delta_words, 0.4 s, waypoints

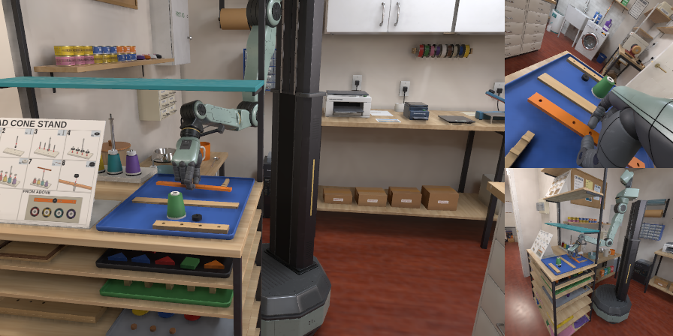R -190 440 1155, 5 100 -2, -17 -2 -99, 5, tips 23 38 128, 24 72 130, 8 53 77, -13 50 69. Base. Camera 1327, 0 31 95, 100 0 0

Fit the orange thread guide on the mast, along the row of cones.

R left 34 up 41 away 65 tipnear 6 ccw 1 tipleft 1 close 5t501509496i502490495m500500500r500501498 B500500500
